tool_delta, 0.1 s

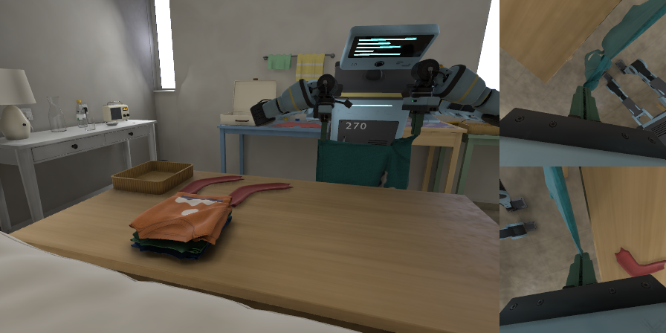R 291 195 1109, -6 98 -19, -30 -20 -93, 2. L 596 155 1011, -1 100 -4, -25 3 97, 2. Base. Camera 354, 0 27 96, 100 0 0

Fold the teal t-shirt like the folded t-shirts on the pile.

R500498509500500500501 L500500509501500501501
